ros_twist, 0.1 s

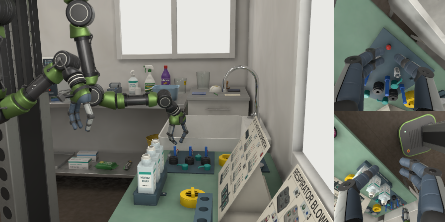R 378 -126 284, -1 0 -100, -98 22 1, 41, tips 0 -30 145, 12 29 147, -12 28 146. L 427 495 70, 0 0 -100, 57 82 0, 18, tips 0 18 145, 12 -17 147, -12 -17 147. Base. Camera 1266 -1051 592, -49 85 -20, 87 50 -2

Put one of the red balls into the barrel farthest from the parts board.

right_twist: {linear: {x: 0.000, y: 0.000, z: 0.000}, angular: {x: 0.00, y: 0.00, z: 0.00}}
right_gripper: {position: 0.041}
right_thumb: {thumb_x: 0.000, thumb_y: 0.000, thumb_z: 0.000}
right_index: {index_x: 0.000, index_y: 0.000, index_z: 0.000}
right_middle: {middle_x: 0.000, middle_y: 0.000, middle_z: 0.000}
left_twist: {linear: {x: -0.006, y: 0.006, z: -0.097}, angular: {x: 0.00, y: 0.00, z: 0.00}}
left_gripper: {position: 0.012}
left_thumb: {thumb_x: 0.000, thumb_y: -0.017, thumb_z: -0.011}
left_index: {index_x: 0.000, index_y: 0.019, index_z: -0.008}
left_middle: {middle_x: 0.000, middle_y: 0.024, middle_z: -0.008}
cmd_vel: {linear: {x: 0.000, y: 0.000}, angular: {z: 0.00}}
